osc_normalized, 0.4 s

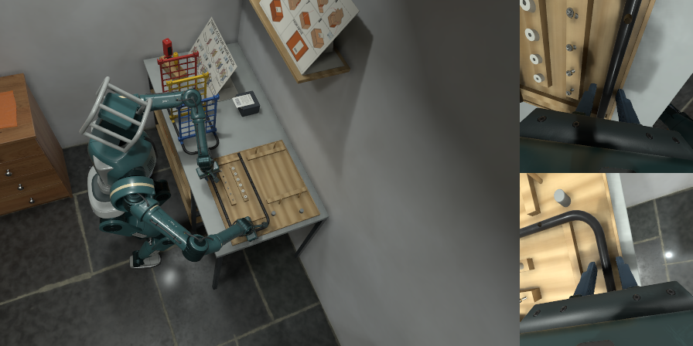R 559 -332 31, 38 16 -91, 13 -98 -12, 36. L 417 9 31, 20 8 -98, -97 -13 -21, 36. Base. Camera 154 -960 1854, 25 45 -86, 95 -26 14

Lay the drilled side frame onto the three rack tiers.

[-0.004, -0.002, -0.002, -0.003, 0.000, -0.002, 0.96, 0.002, -0.003, 0.000, 0.005, 0.011, 0.000, 0.97, 0.000, 0.000, 0.000]
